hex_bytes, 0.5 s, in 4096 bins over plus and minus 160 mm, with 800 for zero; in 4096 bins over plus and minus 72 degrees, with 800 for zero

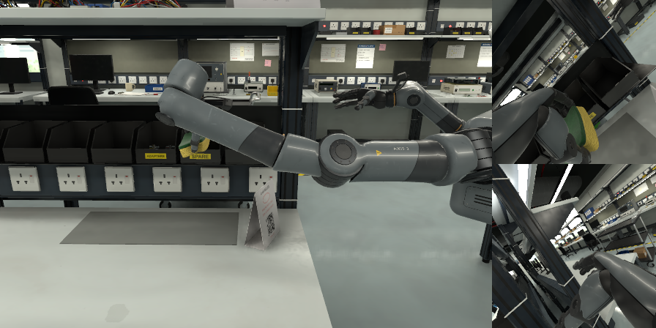R 358 182 1285, -89 29 -36, -41 -14 90, 96, tips 17 -13 122, 29 106 124, 6 107 125, -18 107 121. L -126 221 918, -13 95 28, -3 28 -96, 72, tips 16 -1 123, 27 -89 125, 6 -90 125, -16 -82 121. Camera 526, 0 30 95, 100 0 0

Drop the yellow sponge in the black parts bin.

7FE8007FB7FF8008000008008008008008008008008008008008008008063239417CA79D802678800800800800800800800800800800800800
